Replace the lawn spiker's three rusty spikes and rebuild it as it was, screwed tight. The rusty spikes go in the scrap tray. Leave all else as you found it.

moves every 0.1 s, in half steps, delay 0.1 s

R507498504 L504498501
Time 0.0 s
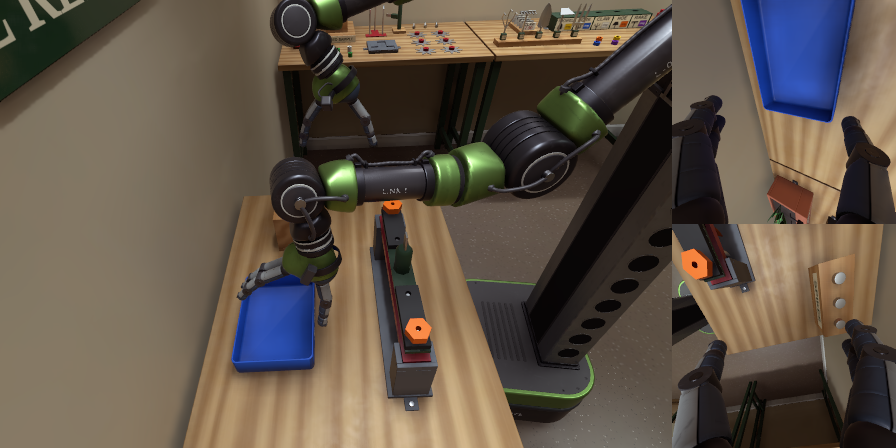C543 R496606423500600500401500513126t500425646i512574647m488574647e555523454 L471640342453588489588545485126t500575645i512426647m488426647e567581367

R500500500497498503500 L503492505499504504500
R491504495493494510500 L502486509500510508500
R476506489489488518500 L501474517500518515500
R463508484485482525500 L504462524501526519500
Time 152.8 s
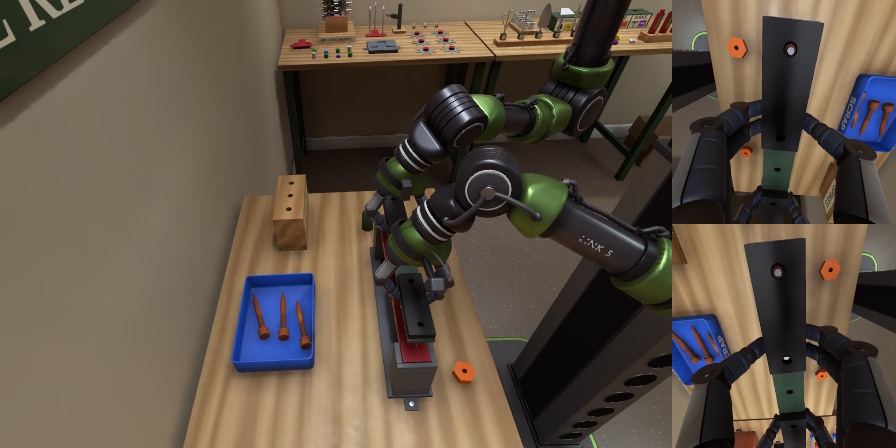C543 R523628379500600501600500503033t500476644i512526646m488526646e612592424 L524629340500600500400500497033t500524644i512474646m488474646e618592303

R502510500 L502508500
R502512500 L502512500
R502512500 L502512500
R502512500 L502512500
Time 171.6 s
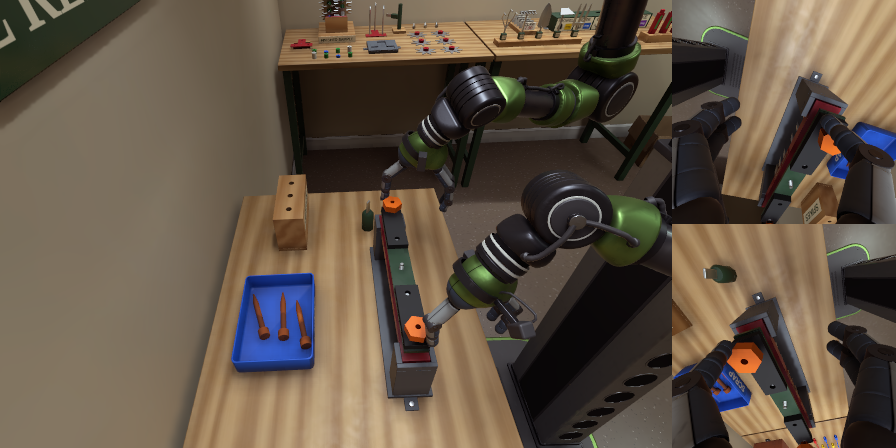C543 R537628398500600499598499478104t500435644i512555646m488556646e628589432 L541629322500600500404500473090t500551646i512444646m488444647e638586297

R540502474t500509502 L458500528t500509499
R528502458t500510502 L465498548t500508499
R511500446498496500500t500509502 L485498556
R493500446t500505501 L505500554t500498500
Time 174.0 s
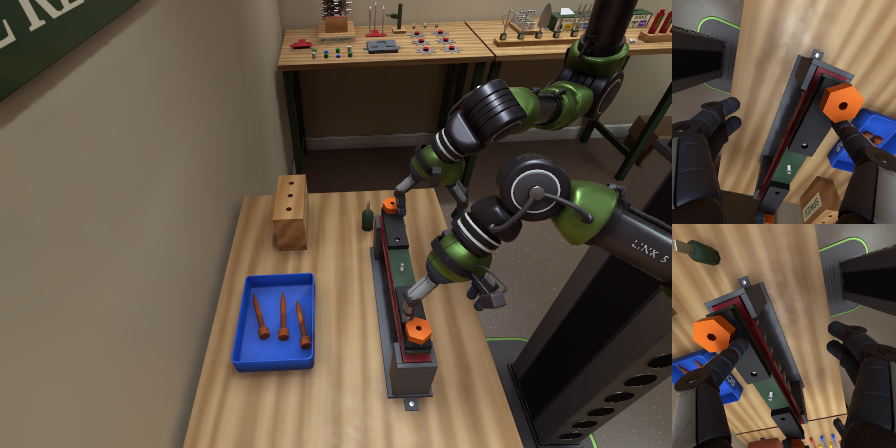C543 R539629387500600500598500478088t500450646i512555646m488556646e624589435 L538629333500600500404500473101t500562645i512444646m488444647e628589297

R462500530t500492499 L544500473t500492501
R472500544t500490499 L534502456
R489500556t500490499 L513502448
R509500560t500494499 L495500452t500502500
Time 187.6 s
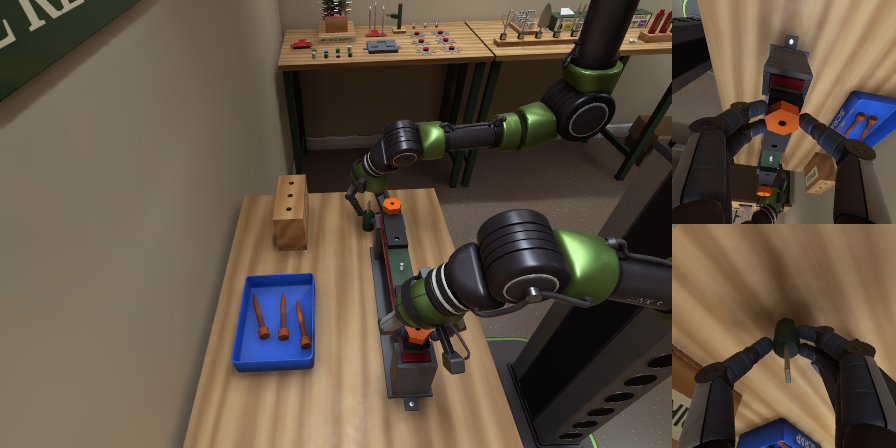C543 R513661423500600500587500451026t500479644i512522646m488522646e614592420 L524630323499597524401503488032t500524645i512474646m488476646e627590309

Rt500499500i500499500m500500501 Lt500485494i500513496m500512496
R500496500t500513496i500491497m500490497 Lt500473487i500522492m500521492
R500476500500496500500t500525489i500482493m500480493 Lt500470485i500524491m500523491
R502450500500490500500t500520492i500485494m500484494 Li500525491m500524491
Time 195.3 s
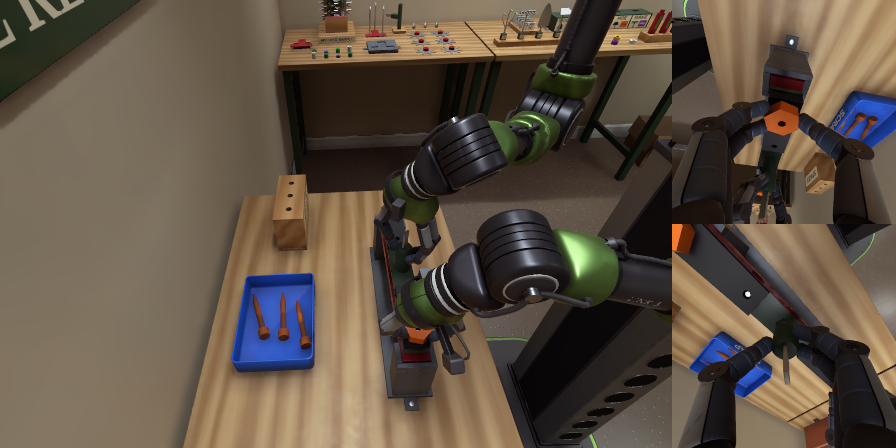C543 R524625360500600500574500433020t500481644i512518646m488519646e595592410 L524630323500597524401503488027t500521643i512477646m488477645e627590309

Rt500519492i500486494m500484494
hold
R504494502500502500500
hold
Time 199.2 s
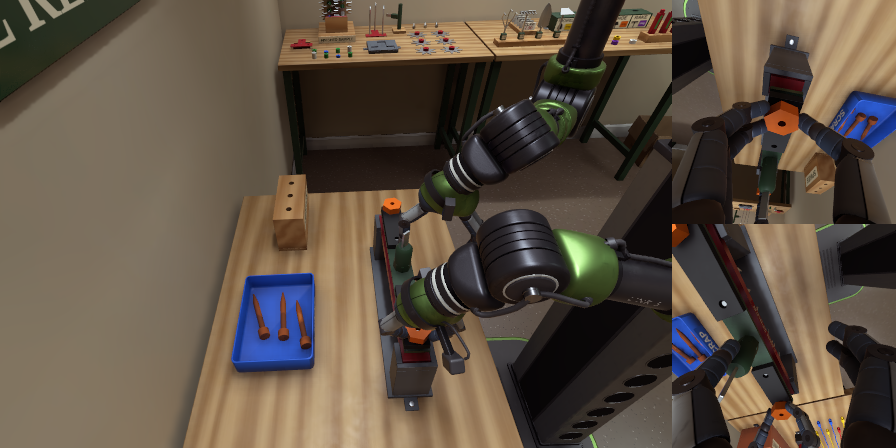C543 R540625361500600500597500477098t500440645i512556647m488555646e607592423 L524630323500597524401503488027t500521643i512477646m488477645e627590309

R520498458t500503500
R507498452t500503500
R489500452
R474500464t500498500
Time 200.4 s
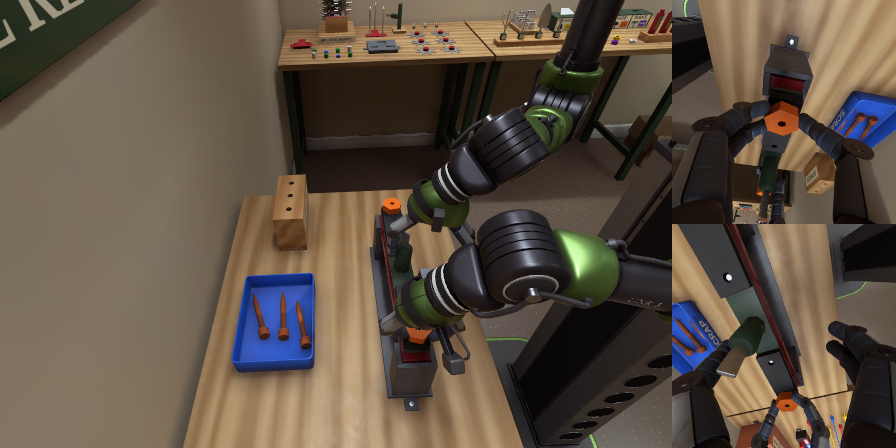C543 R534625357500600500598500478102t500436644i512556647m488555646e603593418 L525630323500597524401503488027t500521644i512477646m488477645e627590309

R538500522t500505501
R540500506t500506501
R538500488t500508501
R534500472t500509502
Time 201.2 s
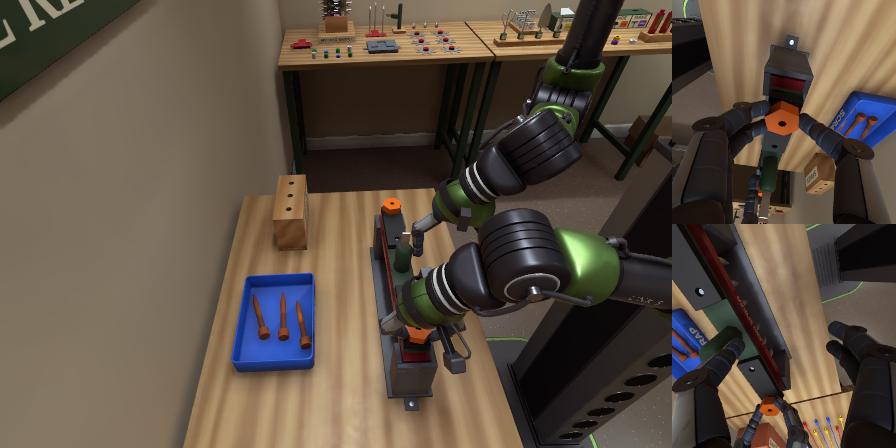C543 R543625355499600500597501476091t500447646i512556647m488555646e605593421 L525630323499597524401502488027t500522644i512477646m488478645e627590309

R468500484t500499500
R464500500t500497499
R466500516t500495499
R470500530t500492499
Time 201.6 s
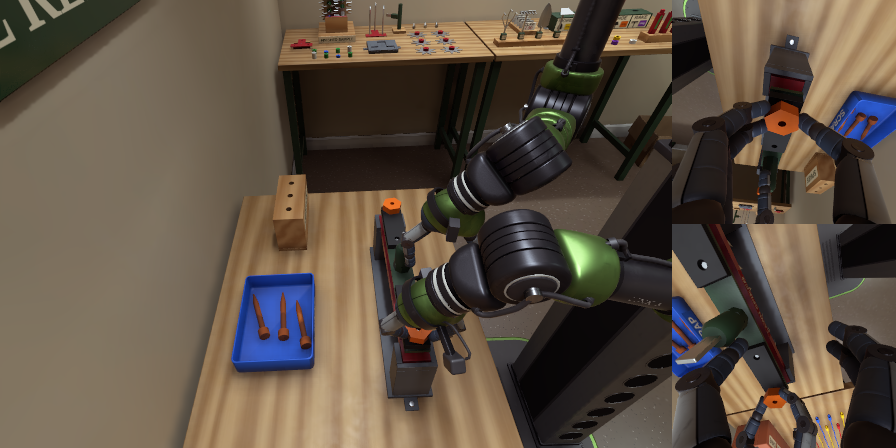C543 R537625351500600500597500478087t500451646i512556647m488555646e602592416 L525630323500597524401503488027t500521644i512477646m488478645e627590309

R482500542t500490499
R497500552t500490498
R515500554t500494499
R529500544t500500499
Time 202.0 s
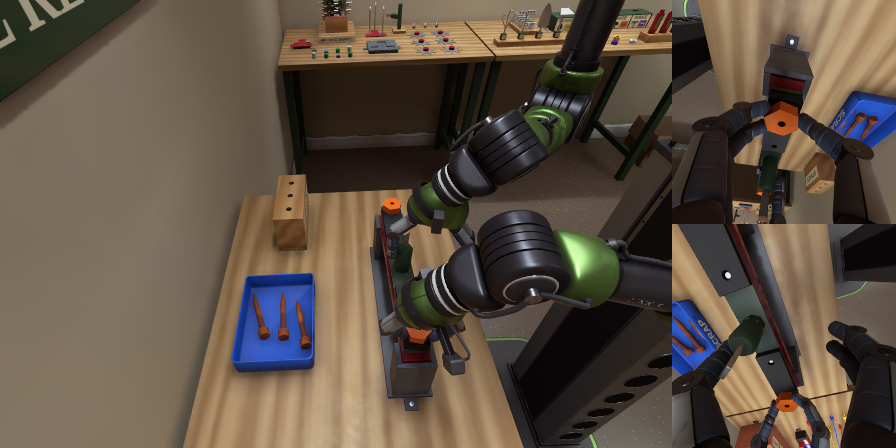C543 R534625357500600500598500479101t500437644i512556647m488555646e603592418 L525630323500597524401503488027t500521644i512477646m488477646e627590309

R540500524t500503501
R542500506t500506501
R540500488500500500500t500508502
R534500474t500510502
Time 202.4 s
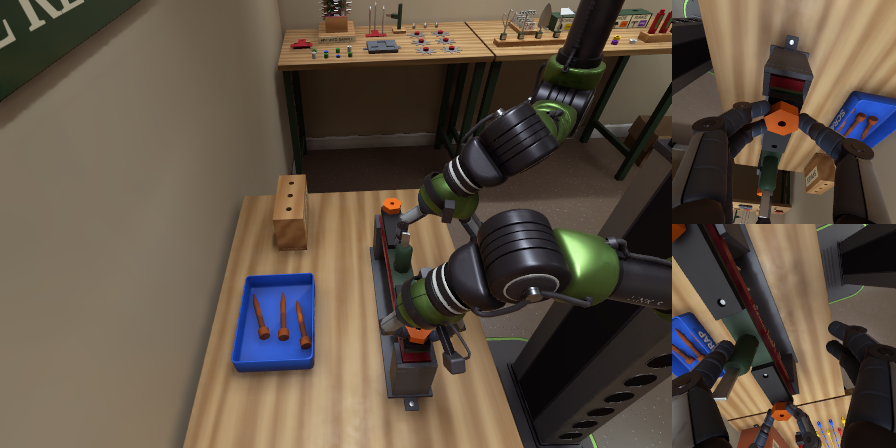C543 R539625361500600500597500477104t500435644i512556647m488555646e607592423 L525630323500597524401503488027t500521644i512477646m488477645e627590309

R522498460t500511502
R509500450t500510502
R491500446t500507501
R476502462t500501500
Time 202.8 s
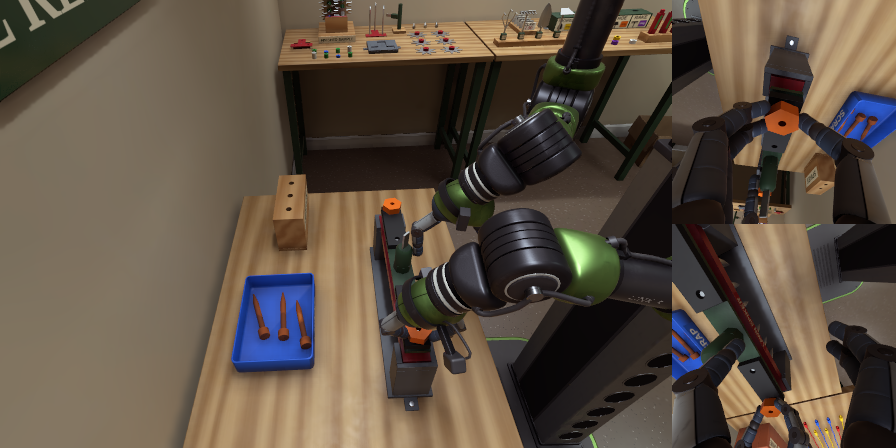C543 R543625355499600500597501476091t500448646i512556647m488555646e606593422 L525630323499597524401502488027t500521644i512477646m488478645e627590309

R466500482t500499500
R464500500t500496500
R466498516t500494499
R472500530t500492499
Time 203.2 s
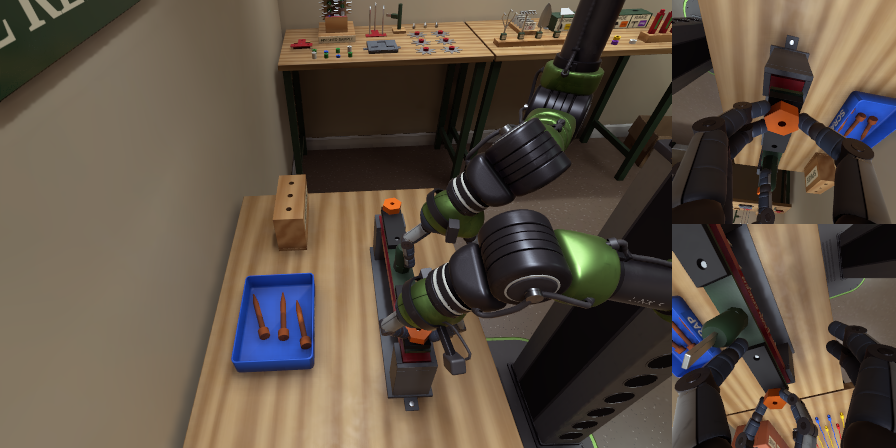C543 R537626351500600500598500478088t500450646i512556647m488555646e602592416 L525630323500597524401503488027t500521644i512477646m488478646e627590309

R481500544t500491499
R497500552t500491499
R515500554t500495499 Lt500473488i500523491
R530500542t500501500
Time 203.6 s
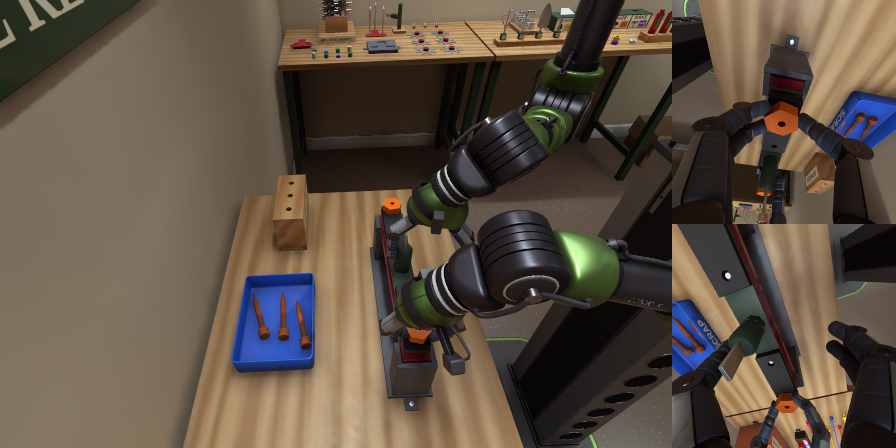C543 R534626357500600500598500479101t500437645i512556647m488555646e603593418 L525630323500597524401503488027t500521644i512477646m488477646e627590309

R540500524
R542500506t500506501
R540500488t500507501
R536498472t500510501
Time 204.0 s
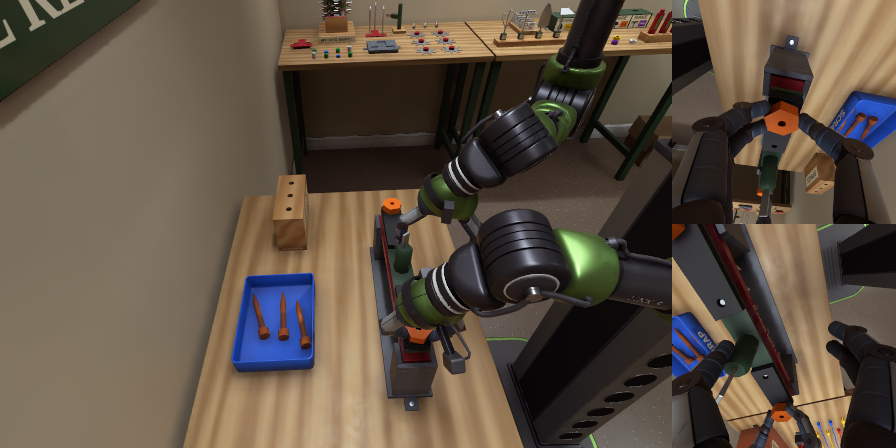C543 R539626361500600500597500477103t500435644i512556647m488555646e607592423 L525630323500597524401503488027t500521644i512477646m488477646e627590309

R524498458t500511502
R509498450t500509502
R489500450
R474502464
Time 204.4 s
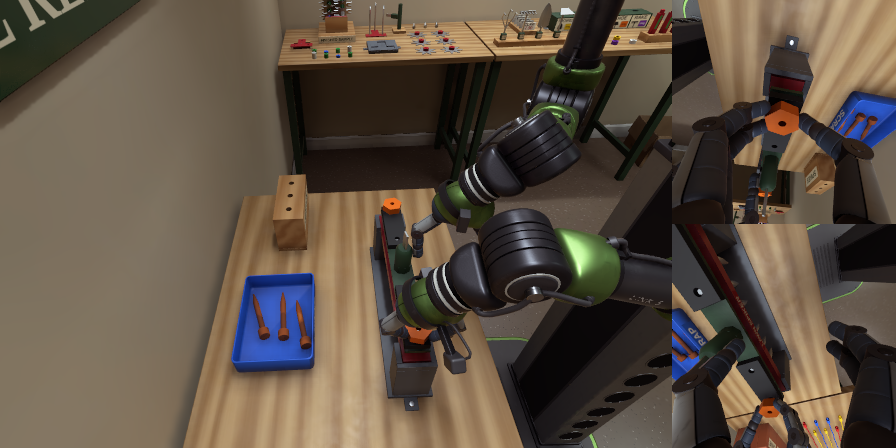C543 R543626355500600500597501476091t500448646i512556647m488555646e605593422 L525630323499597524401502488027t500522644i512477646m488478646e627590309

R468500484t500498500
R464500500
R466498518t500496499
R470500530t500493499
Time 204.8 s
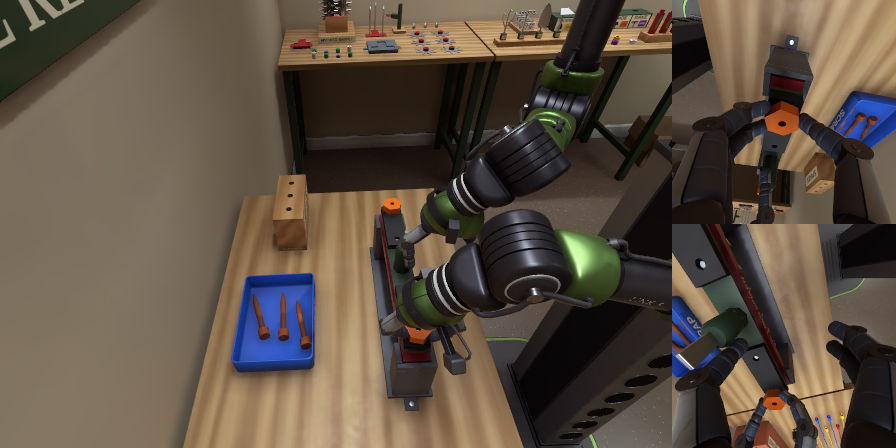C543 R537626351500600500598500478088t500450647i512556647m488555646e602592416 L525630323499597524401502488027t500522644i512477646m488478646e627590309

R481500544t500491499
R497500554t500490498
R517500556t500494499
R527500544
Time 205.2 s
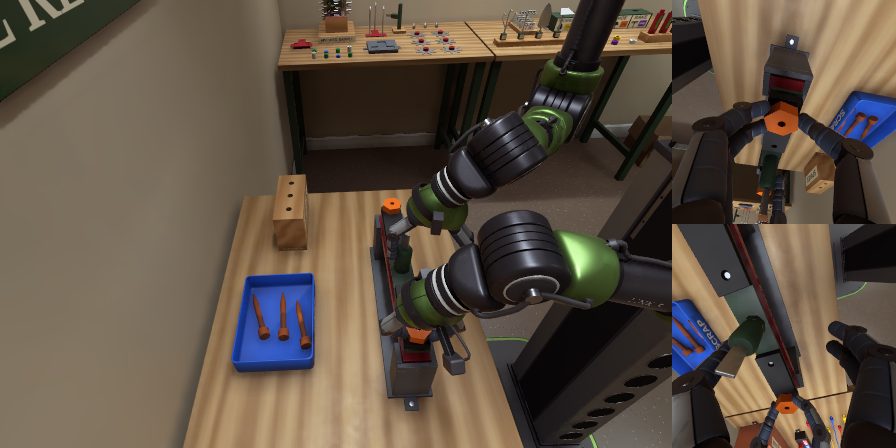C543 R534626357500600500598500479101t500438644i512556647m488555646e603593418 L525630323500597525401503488027t500521644i512477646m488477646e627590309

R524500534t500504501
R510500528t500506501
R502500522t500506501
R500498512500500500500
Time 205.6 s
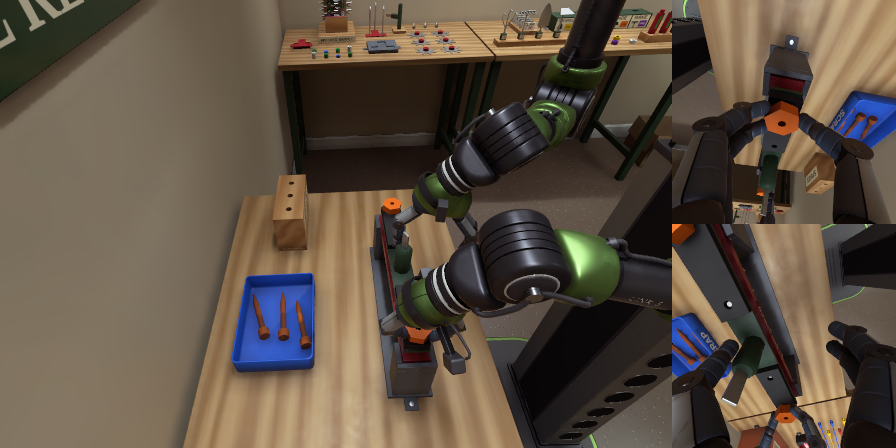C543 R537626362500600500598500478099t500440645i512556647m488555646e607592423 L525630323499597524401502488027t500521644i512477646m488477646e627590309

hold
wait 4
R504498496
R506496490
R518496484
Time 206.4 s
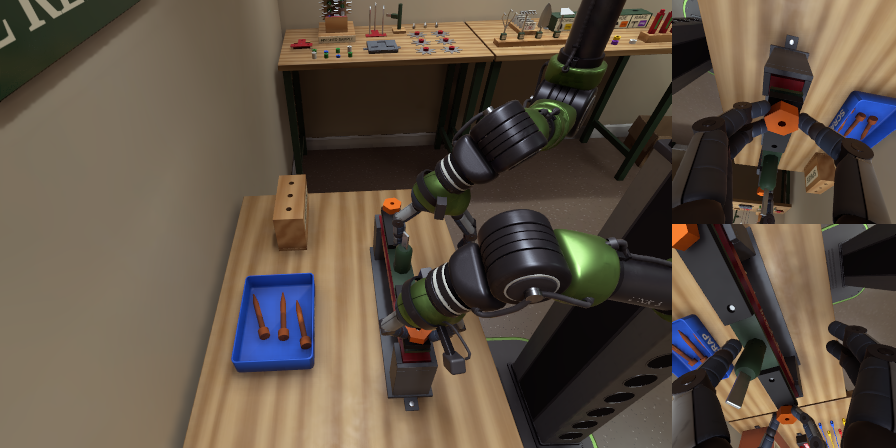C543 R537626364500600500598500478095t500443645i512556647m488555646e608592424 L525630323500597524401503488027t500521644i512477646m488477646e627590309

R530498482
R536500478
R534500470
R522498460t500504501
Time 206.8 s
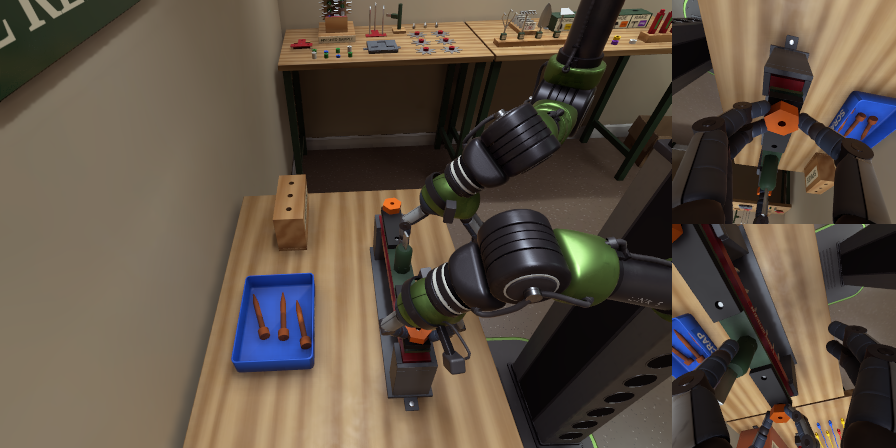C543 R539626362500600500597500477098t500440645i512556647m488555646e607592424 L525630323500597524401503488027t500521644i512477646m488477646e627590309

R509498452t500503501
R491500450t500501500
R478500462
R468500480t500497499
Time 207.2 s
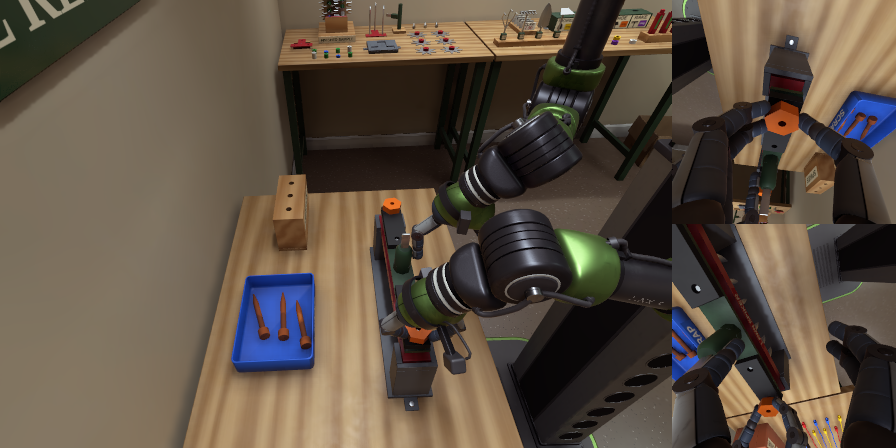C543 R543626354500600500597500477092t500447646i512556647m488555646e605593420 L525630323499597524401502488027t500521644i512477646m488478646e627590309

R464500496t500496499
R464500512t500495499 Li500522492m500524490
R466500522t500492499
R466500524
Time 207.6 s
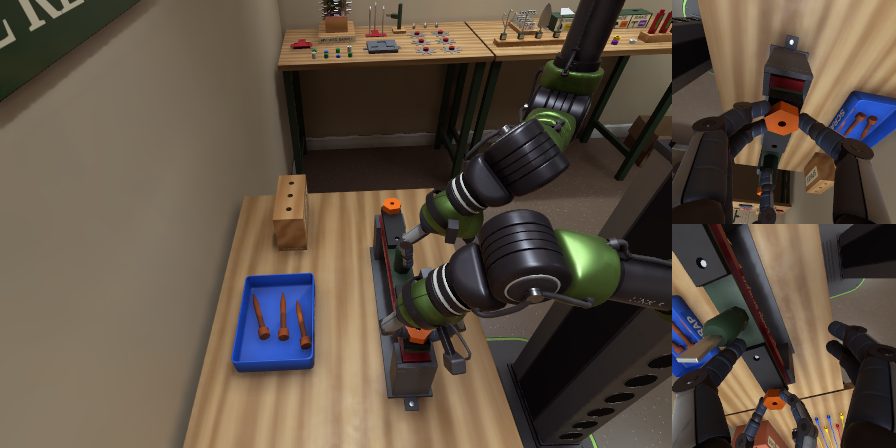C543 R537626351500600500598500478090t500448646i512556647m488555646e602592416 L525630323499597524401502488027t500521644i512477646m488477646e627590309

R466500522t500492499
R472498528
R482498534t500500501
R492498528t500503501
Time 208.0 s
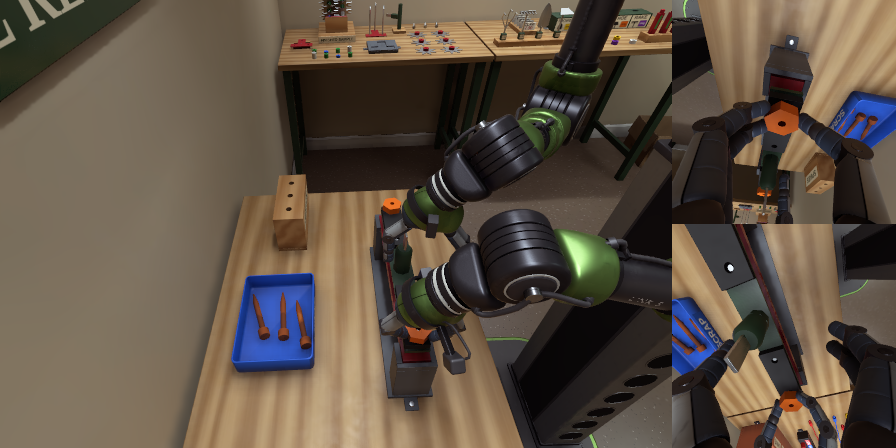C543 R531626355500600500598500478099t500440645i512556647m488555646e601592415 L525630323500597524401503488027t500521644i512477646m488477646e627590309

hold
R502500506
hold
hold
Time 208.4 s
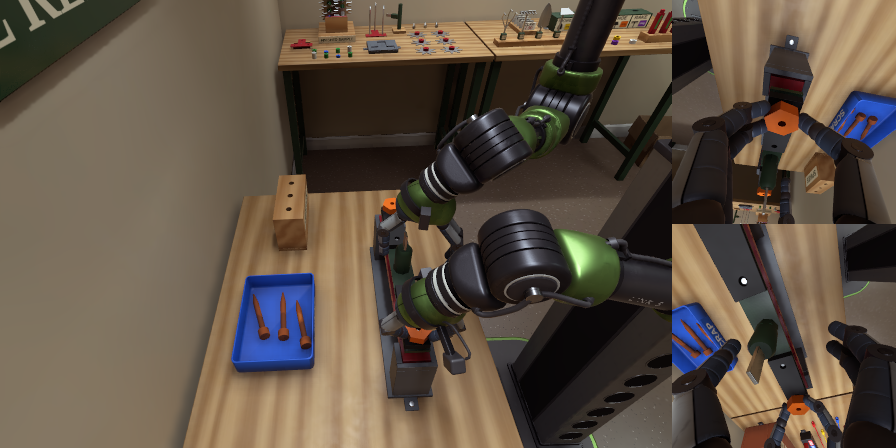C543 R530626358500600500598500478096t500442646i512556647m488555646e602592417 L525630323499597524401502488027t500521644i512477646m488477646e627590309

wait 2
R494498504500482500500t500508500i500491500m500491500
R486498504500462500500t500511500i500488500m500488500
R480498506500450500500t500511500i500488500m500488500
R478498506500446502500t500511500i500488500m500488500
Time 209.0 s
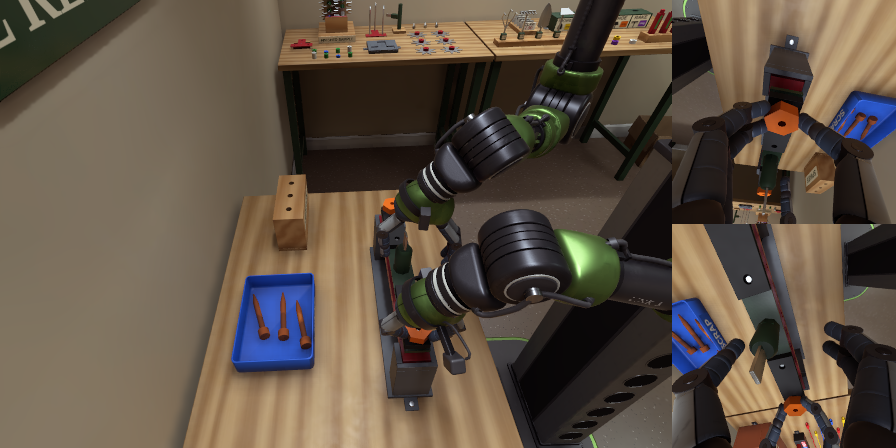C543 R529626358500600500599500487083t500449646i512549647m488549646e602593418 L525630323499597524401502488027t500521644i512477646m488477646e627590309

R478498508500444502500t500511500i500488500m500488500
R480498506498444502500t500511500i500488500m500488500
R486498506498444500500t500512500i500488500m500488500
R494498504500448500500t500512500i500488500m500488500
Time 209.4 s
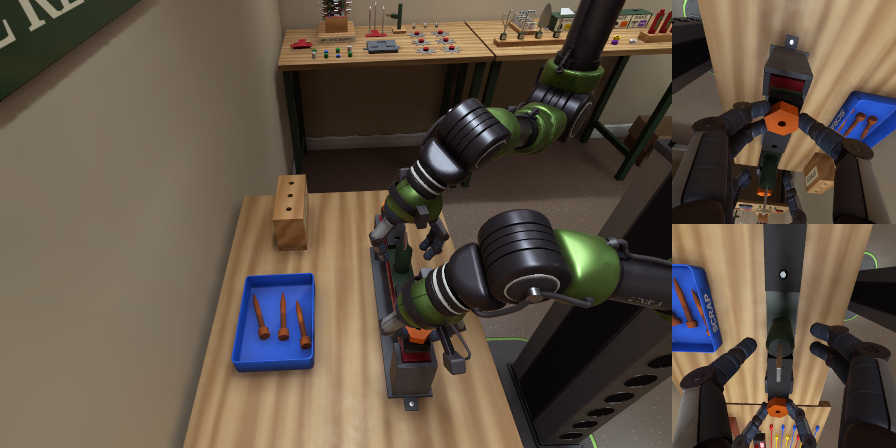C543 R525626359500600500598500521056t500462646i512535647m488535647e603593419 L525630323499597524401502488027t500521644i512477646m488477646e627590309

R500498502500464500500t500513500i500488500m500488500
Ri500493500m500493500
Rt500509497i500493498m500493498
Rt500504500i500497500m500497500
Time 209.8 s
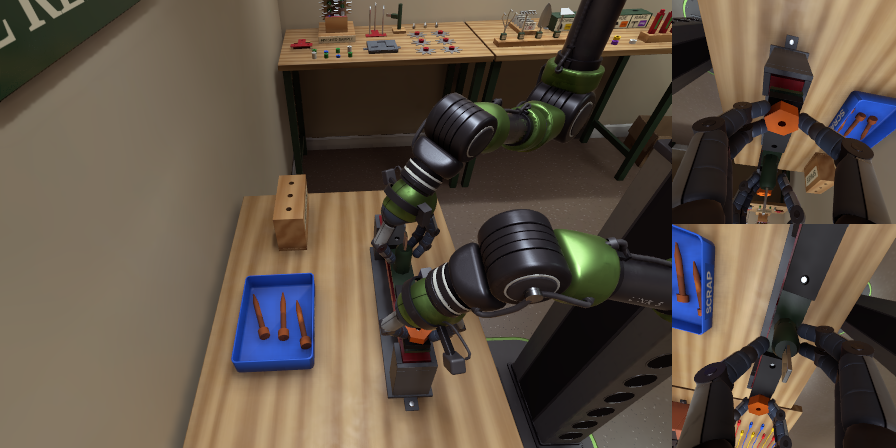C543 R524626359500600500590500543028t500476646i512522647m488522647e604593420 L525630323499597524401502488027t500521644i512477646m488477646e627590309

Rt500509497i500494498m500494498
R502498502500506500500t500520492i500485495m500485495
R502500502500538500500t500530484i500476490m500476490
R502498504500574500500i500478491
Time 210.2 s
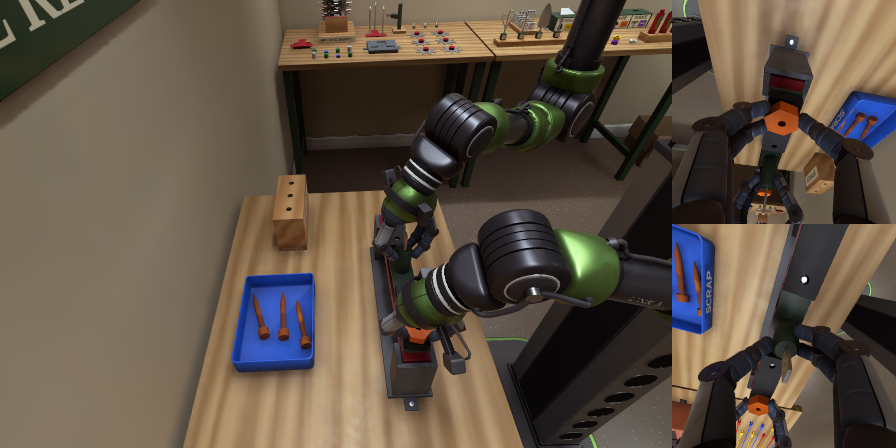C543 R523626359500600500591500541021t500481645i512519646m488519646e604593420 L525630323499597524401503488027t500521644i512477646m488477646e627590309

R502498504500600502500t500527486
R502498504500610502500t500526487m500478491
R502498504500612502500i500480492
R502498504500614502500m500479492
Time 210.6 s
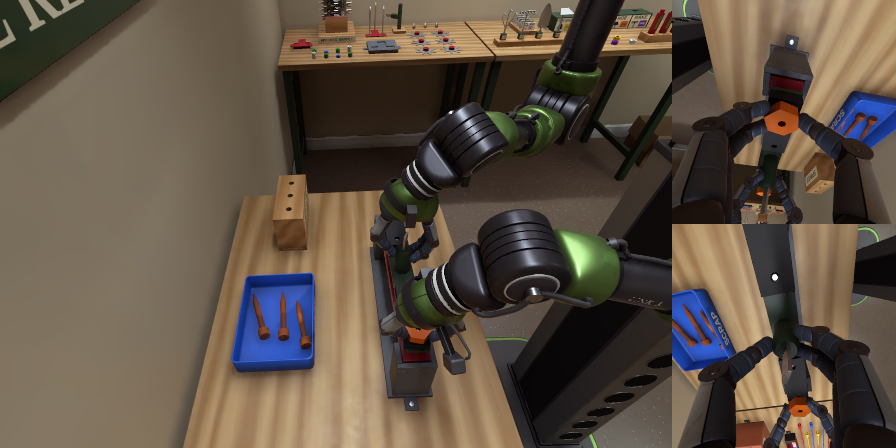C543 R523626360501600500600499494020t500482644i512518646m488519646e601592417 L525630323499597524401503488027t500521644i512477646m488477646e627590309

R504498504502614500500t500525488
R502498502502608502500i500482493m500478491
R500498500502576502500
R498498496500540502500t500523489i500487494m500476490
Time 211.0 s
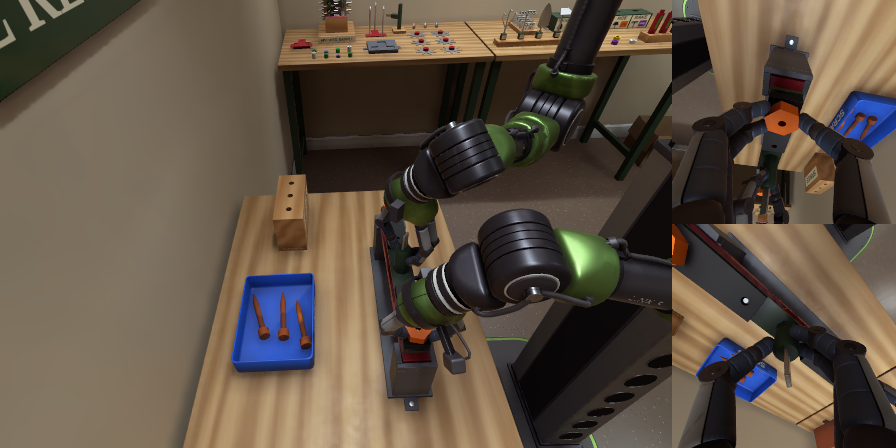C543 R524626361500600500570500428018t500482644i512514645m488521646e595591410 L524630323499597524401502488027t500522644i512477646m488478646e627590309

Rt500521490i500489495m500475490
Rt500520491i500491496
hold
R496498496500502500500t500515494i500494498m500481494 Lt500479492i500517495m500518494
R496498496500504500500t500505498i500498499m500493498 L502498502500498500500t500493498i500506499m500506499
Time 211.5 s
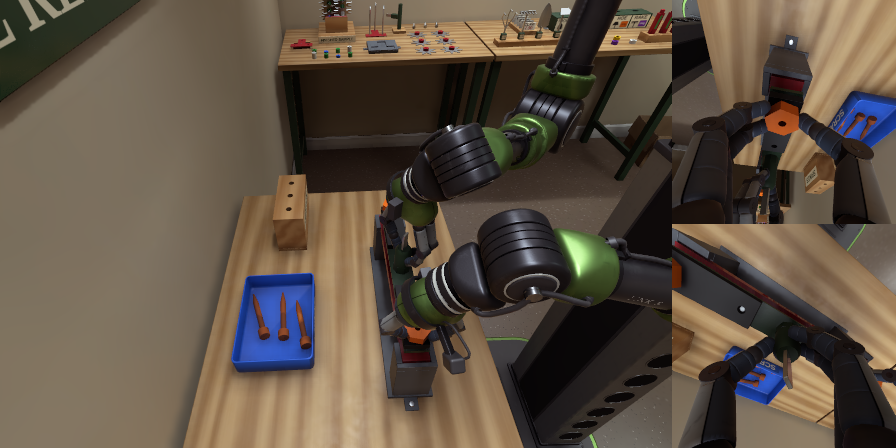C543 R525626361500600500562500422017t500483644i512513645m488522646e593591408 L524630323499597524401502488027t500522644i512477646m488478645e627590309

Rt500499500i500501500m500501500 Lt500501500i500499500m500499500
Rt500498500i500502500m500502500 L502500502t500502500i500498500m500498500
R496496494498498502500t500497500i500504500m500503500 L502496502t500502500i500497500m500497500
R496482494498494502500t500496500i500505500m500503500 L502478502t500503500i500496500m500496500
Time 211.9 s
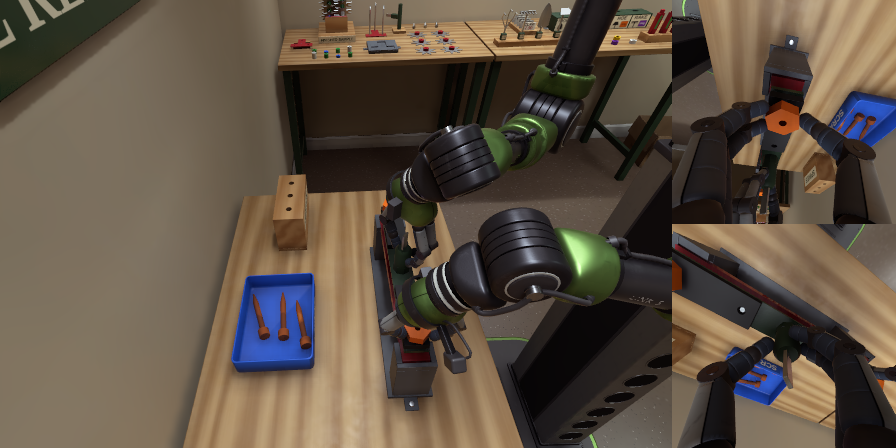C543 R524626361500600501561501421022t500480644i512514645m488524647e593591407 L525630323499597524401502487032t500525645i512475646m488476646e627590309

R496464496498488502500t500486501i500519501m500511500 L502452500t500513500i500487500m500488500
R498434498498476502500t500481501i500527500m500516500 L500420500492490498500t500516500i500486500m500487500
R502408504496466504500t500484501i500524500m500512500 L500396496484480496500m500489500
R502390518496462504500i500511500 L494390478478470496500t500506500i500495500
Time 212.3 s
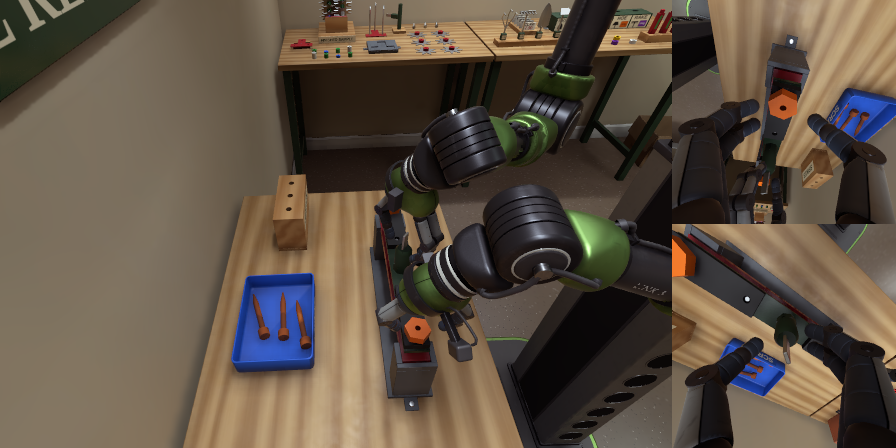C543 R523619360499600500568500427054t500465645i512536646m488536647e592591407 L524621323499598522401503484057t500538645i512463646m488464646e626590308

R500392540498466506500i500501501 L489398454476466496500t500502501
R493420574500482504500 L481418430476466496500
R487456606502500500500t500499500 L477438418478468494500
R485480628502516498500i500499500 L479458426482476496500
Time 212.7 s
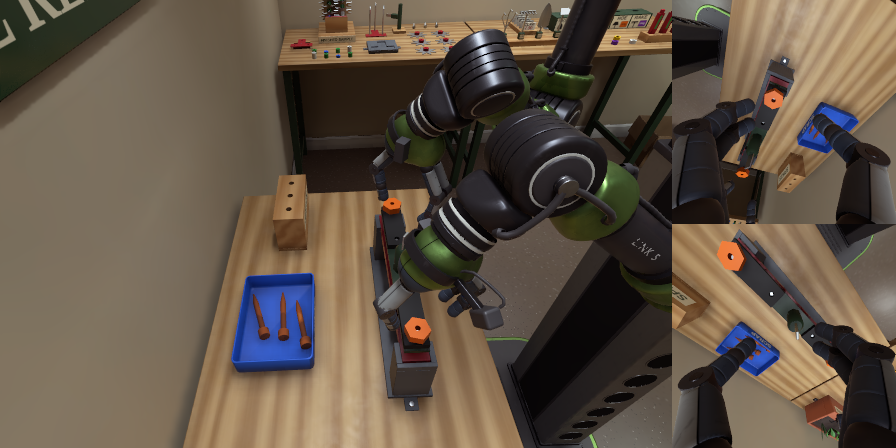C543 R523602368496600498579501439063t500460645i512541647m488540647e592591408 L522604314498600508406501465064t500541645i512460646m488461646e615592309

R484490634504522496500 L485472444486482496500
R484492636504526496500 L494484468
R484494634504526496500
R487494630502520496500
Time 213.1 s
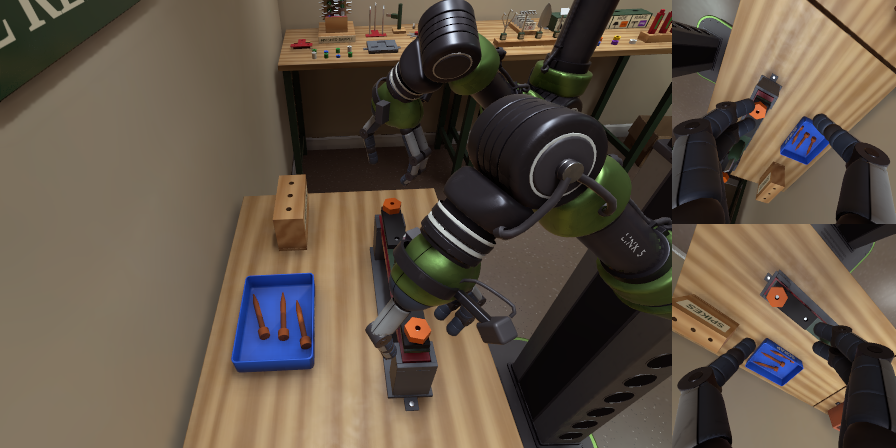C543 R520600389499600499572500431064t500459645i512540647m488540647e595592414 L519599305500600501410501456064t500541646i512460646m488461646e606593309

R487494618
R489494596
R493496568
R496498538502498502500
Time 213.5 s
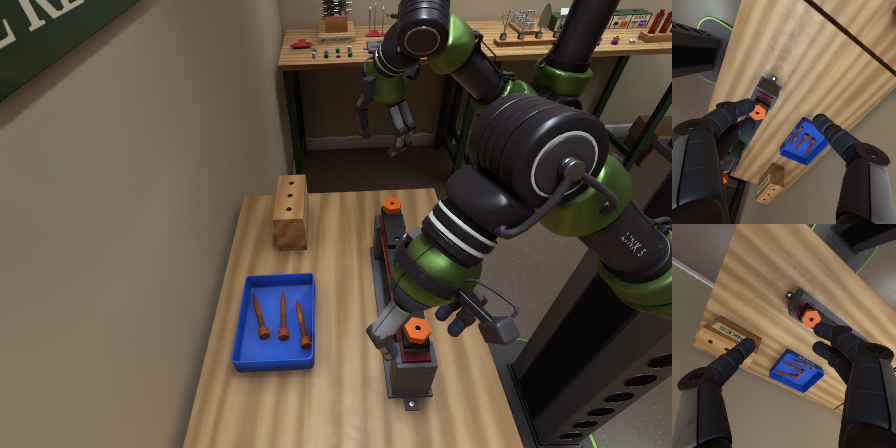C543 R517599409501600499566499425064t500459645i512540647m488540647e596592417 L519599304500600501411500455064t500541646i512460646m488461646e606593309

R500498516
hold
hold
hold
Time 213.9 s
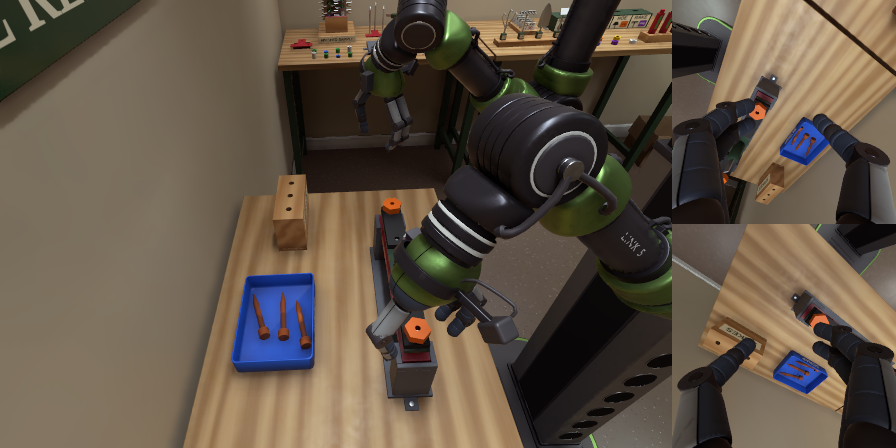C543 R516599414500600500566500425064t500459645i512540647m488540647e597592418 L519599304500600500410500455064t500541646i512460646m488461646e606593309

hold
hold
R502500500
hold
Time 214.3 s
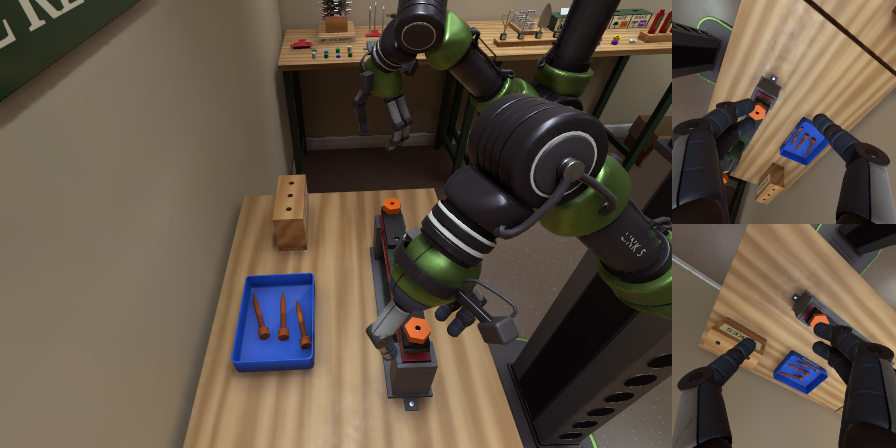C543 R516599414500600500566500425064t500459645i512540647m488540647e597592418 L519599304500600500410500455064t500541646i512460646m488461646e606593309

hold
hold
hold
hold
